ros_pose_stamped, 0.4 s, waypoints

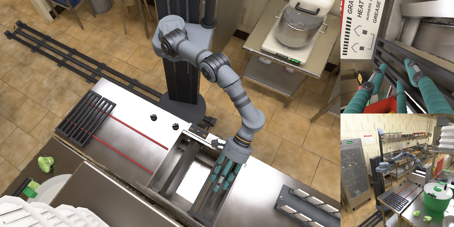R 742 362 1104, 73 -23 -64, -57 -73 -38, 47. Base. Camera 919 289 2072, -41 -18 -89, -25 96 -8
pose: {position: {x: 0.7423, y: 0.3624, z: 1.1041}, orientation: {x: -0.830, y: 0.364, z: -0.420, w: 0.045}}
gripper: {position: 0.0472}
base: {forward: 0.0000, left: 0.0000, turn_left: 0.000}

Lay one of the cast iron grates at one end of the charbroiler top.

pose: {position: {x: 0.7530, y: 0.3570, z: 1.0911}, orientation: {x: -0.830, y: 0.362, z: -0.421, w: 0.050}}
gripper: {position: 0.0379}
